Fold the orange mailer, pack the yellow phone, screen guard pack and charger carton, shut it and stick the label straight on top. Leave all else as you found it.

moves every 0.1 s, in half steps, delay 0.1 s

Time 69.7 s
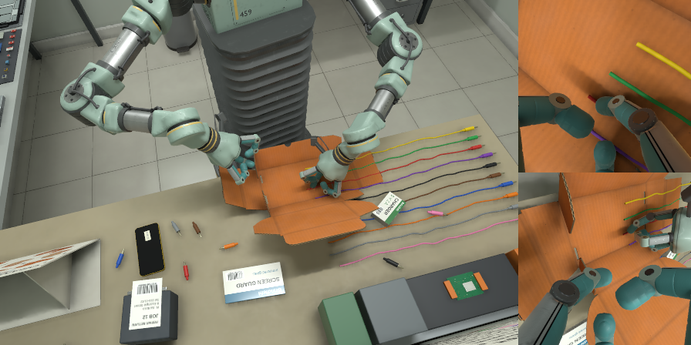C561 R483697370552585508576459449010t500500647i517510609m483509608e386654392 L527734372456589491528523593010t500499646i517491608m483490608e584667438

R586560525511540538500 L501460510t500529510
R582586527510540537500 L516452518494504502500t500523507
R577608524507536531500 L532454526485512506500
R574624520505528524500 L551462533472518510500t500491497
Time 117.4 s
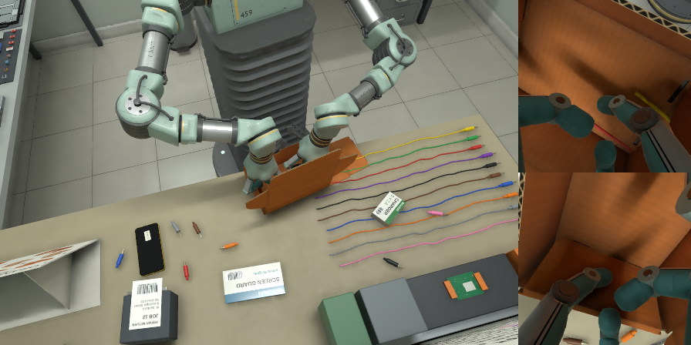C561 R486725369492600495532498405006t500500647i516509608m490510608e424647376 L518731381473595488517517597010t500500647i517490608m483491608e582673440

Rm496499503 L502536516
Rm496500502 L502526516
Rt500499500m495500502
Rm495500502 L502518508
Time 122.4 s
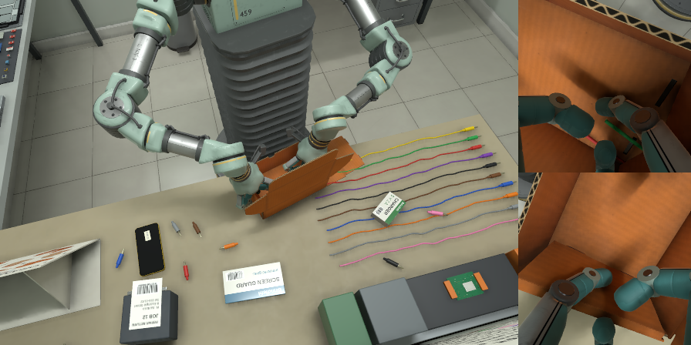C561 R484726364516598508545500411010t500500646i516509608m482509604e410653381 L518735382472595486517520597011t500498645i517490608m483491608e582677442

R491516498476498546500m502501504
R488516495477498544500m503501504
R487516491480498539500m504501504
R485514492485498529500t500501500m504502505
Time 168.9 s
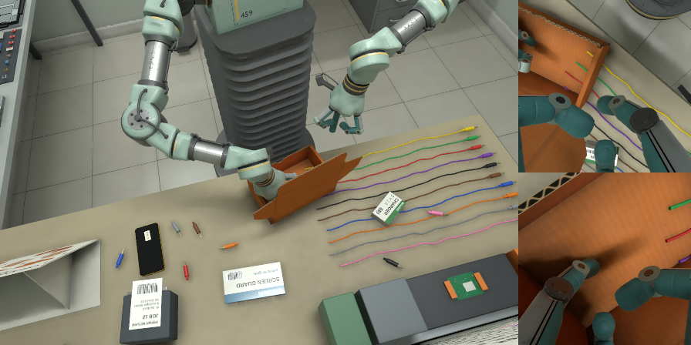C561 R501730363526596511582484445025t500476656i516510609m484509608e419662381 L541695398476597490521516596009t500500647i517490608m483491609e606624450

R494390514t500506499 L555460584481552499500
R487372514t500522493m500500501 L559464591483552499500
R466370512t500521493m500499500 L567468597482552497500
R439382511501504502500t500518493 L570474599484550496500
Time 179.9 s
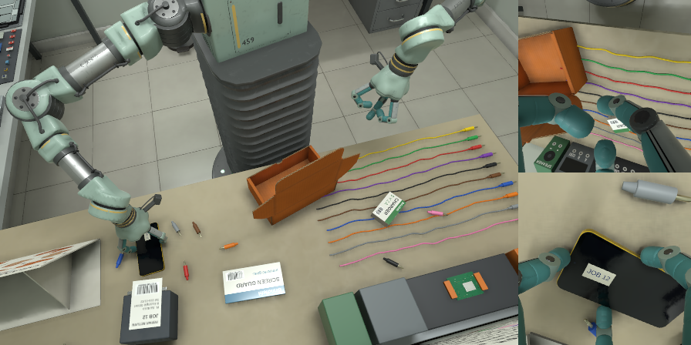C561 R403734334500600500528500404077t500455646i541523647m458523647e364642383 L563687399473595486563529572009t500500647i517490608m483491609e626626461

hold
hold
hold
R501494502
R501492502
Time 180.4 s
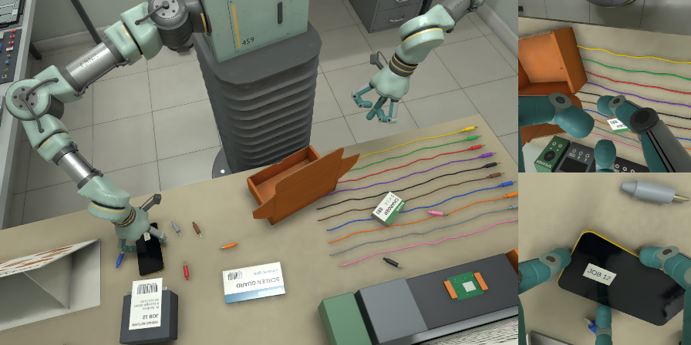C561 R403733334500600500528500404076t500455646i540523647m459523647e364642383 L563687399473595485563529572009t500500647i517490608m483491609e625626461

R501490502
R501488502t500506499m509497499
R501478502t500505500i492496499m509497499
R501466504i491496499m510496499
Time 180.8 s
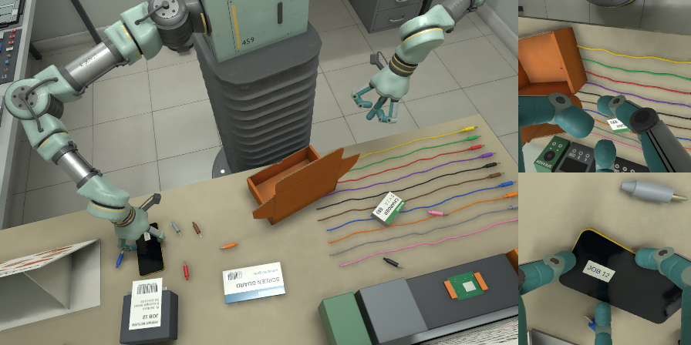C561 R403733333500600500528500404067t500461646i537520646m462520646e364642383 L563687399473595485563529572009t500500647i517490608m483491609e625626461

R501450504
R503434503i491497498
R505420503500498500500t500503499
R510410506500492500500
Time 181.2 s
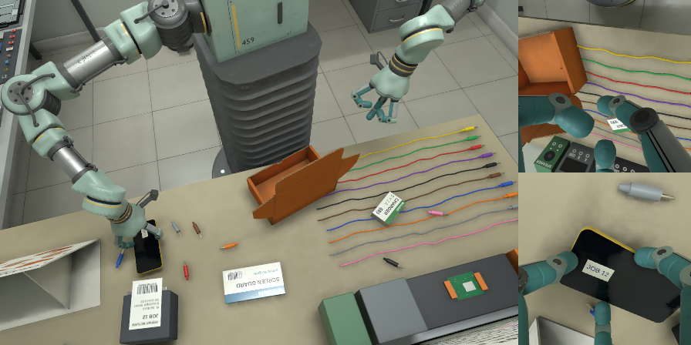C561 R403724334500600500528500404065t500462646i537519647m462519647e362639385 L563687399473595486563529572009t500500647i517490608m483491609e625626461

R519414509500480500500
R529424513500468500500
R543438519500458500500
R557450523500452500500
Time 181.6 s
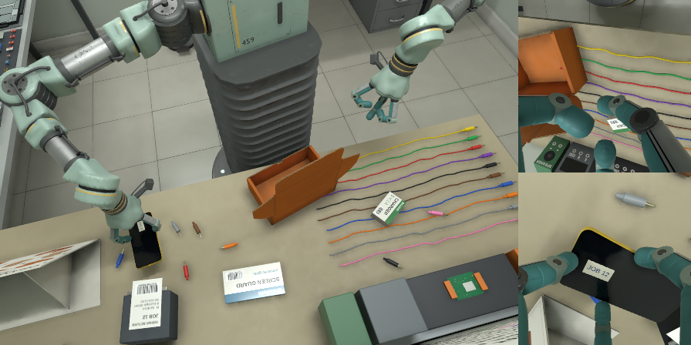C561 R406714335500600500538500407065t500463646i537519647m462519647e361637386 L563687399473595485563529572009t500500647i517490608m483491609e625626461

R568462527500448500500
R573474529500446500500
R577484530500446500500
R580490531500446500500e530502460
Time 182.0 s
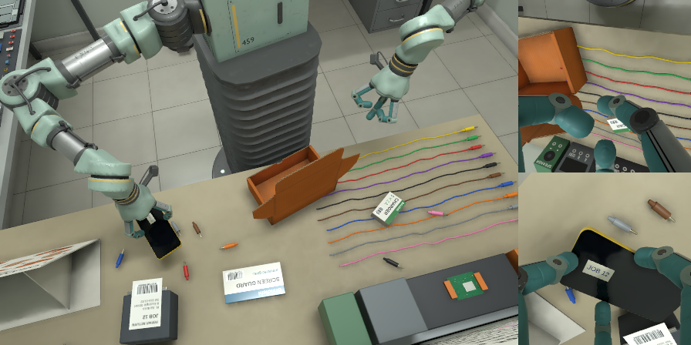C561 R415709338500600500561500420065t500463646i537519647m462519647e362637384 L563687399473595485563529572009t500500647i517490608m483491609e626626461

R580494531500446500500
R580496531500446500500
R578496532499446498500
R578496532499444498500
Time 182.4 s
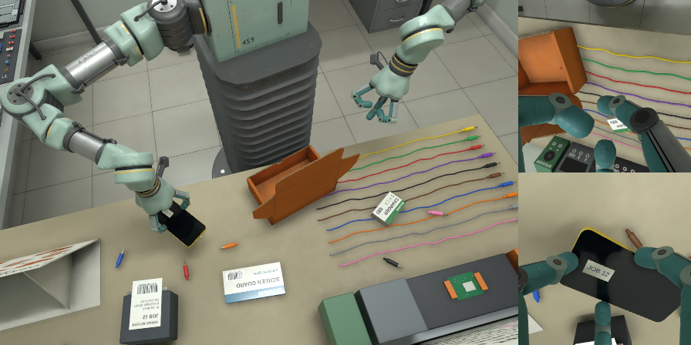C561 R429708343500600500582500443065t500463646i537519647m462519647e368638377 L563687399473595485563529572009t500500647i517490608m483491609e626626461

R580496531499444498500
R580496531500444500500
R580496531500446500500
R580496531500446500500
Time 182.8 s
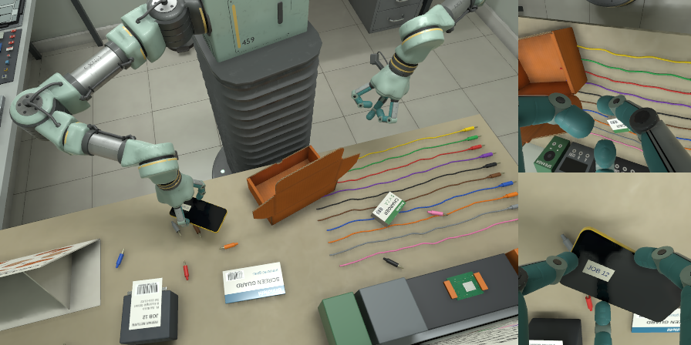C561 R439708346500600500594500466065t500463646i537519647m462519647e373639372 L563687399473595485563529572009t500500647i517490608m483491609e626626461

R579496530499446498500
R579496530499446498500
R579496530499446498500
R579496530500446500500
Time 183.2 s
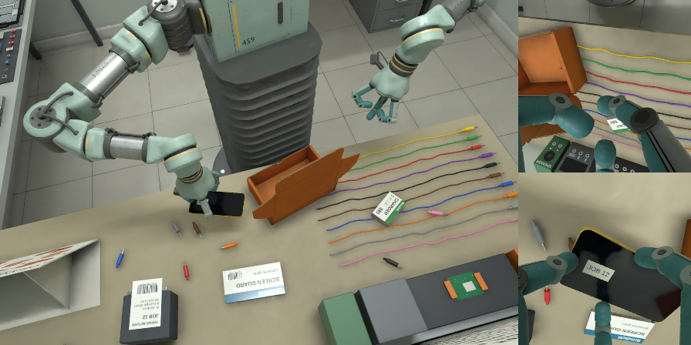C561 R452708351500600500600500497065t500463646i537519647m462519647e383641363 L563687399473595485563529572009t500500647i517490608m483491609e626626461

R579496530500446500500
R579496528500446500500
R579496528499446498500
R580496527499446498500
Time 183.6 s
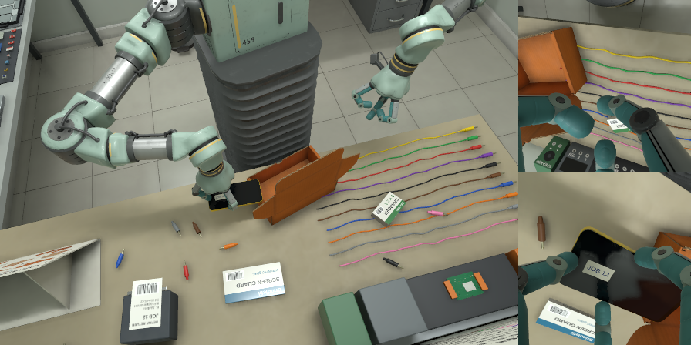C561 R464708354500600500597500524065t500463646i537519647m462519647e394643357 L563687399473595485563529572009t500500647i517490608m483491609e626626461

R585496528499452498500
R592496530500458500500
R601496534500472500500
R610496535
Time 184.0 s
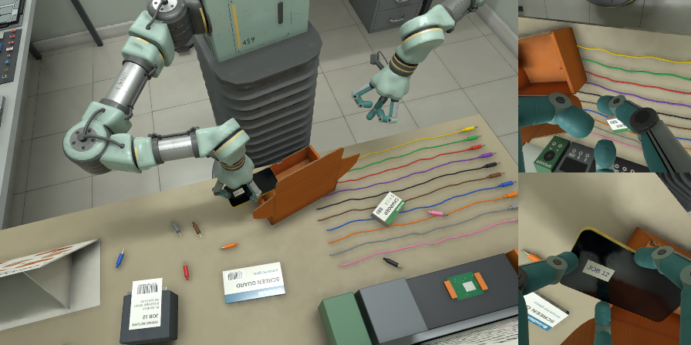C561 R478708358500600500589500546065t500463646i537519647m462519647e408644351 L563687399473595485563529572009t500500647i517490608m483491609e626626461

R612496537
R610496537
R599496534
R585496530499500498500
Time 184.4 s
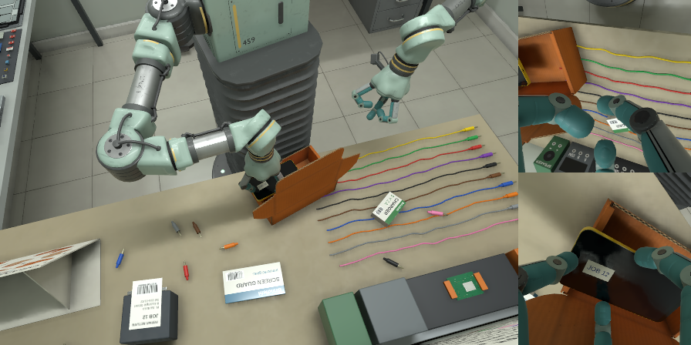C561 R492708362500600501587500549065t500463646i537519647m462519647e422644348 L564687399473595485563529572009t500500647i517490608m483491609e626626461

R571496523
R555496520
R537496514
hold
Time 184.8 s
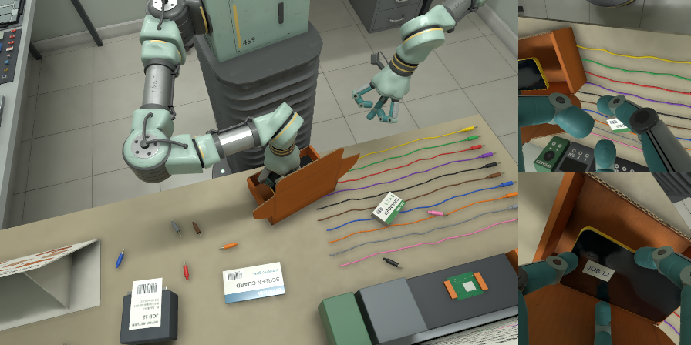C561 R504708366500600500587500549065t500463646i537519647m462519647e435643346 L564687399472595485563529572009t500500647i517490608m483491609e626626461

hold
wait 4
R496498501
R494498500
hold
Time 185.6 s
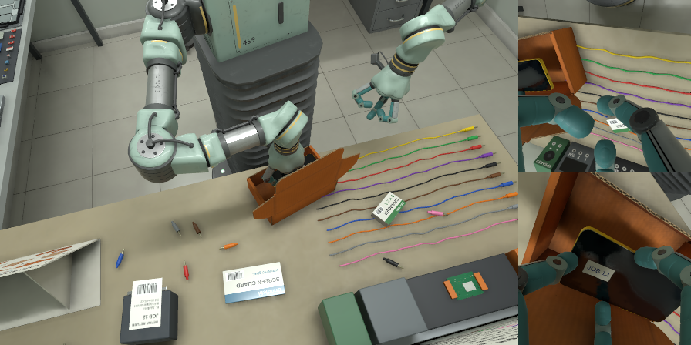C561 R506708366500600500587500549065t500463646i537519647m462519647e438643346 L564687399472595485563529572009t500500647i517490608m483491609e626626461

hold
hold
hold
R499514502
R499532502
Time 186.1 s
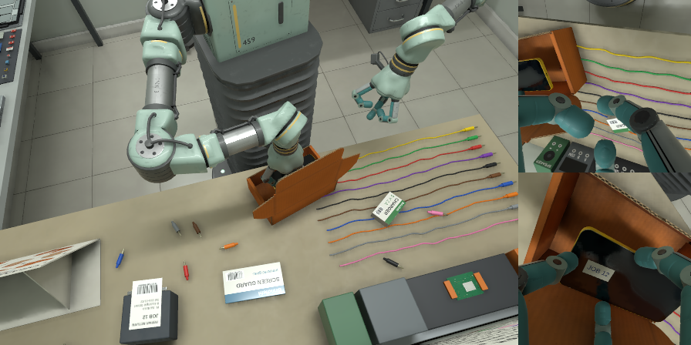C561 R505708366500600500587500549065t500463646i537519647m462519647e438644346 L564687399472595485563529572009t500500647i517490608m483491609e626626461

R499558502
R499574502500498500500
R497584503
R497586503
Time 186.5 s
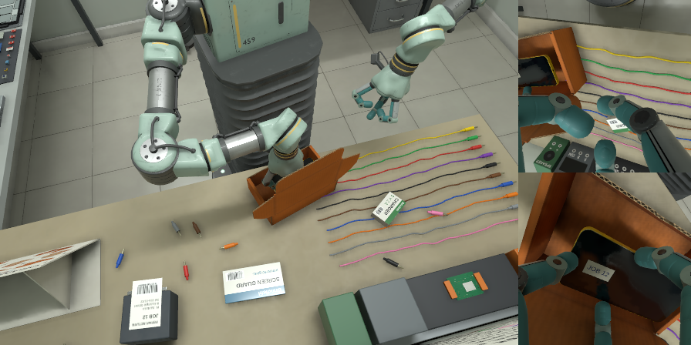C561 R505717366500600500587500549065t500463646i537519647m462519647e438651348 L564687399472595485563529572009t500500647i517490608m483491609e626626461

R499576502e497570518
R498564501
R498548501
R498536501m509497498
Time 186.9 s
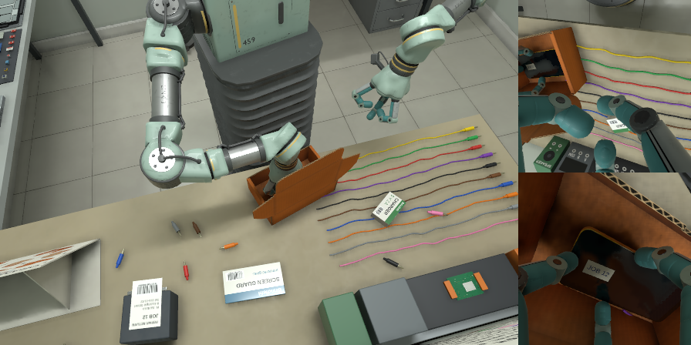C561 R505729366500600500587500549065t500463646i537519647m462519647e437661350 L564687399472595485563529572009t500500647i517490608m483491609e626626461

Rt500498500i495500499m505500499
R497510503t500489501i504505500m497504500
Rt500483501i509508500m491508500
Ri510508500m490508500
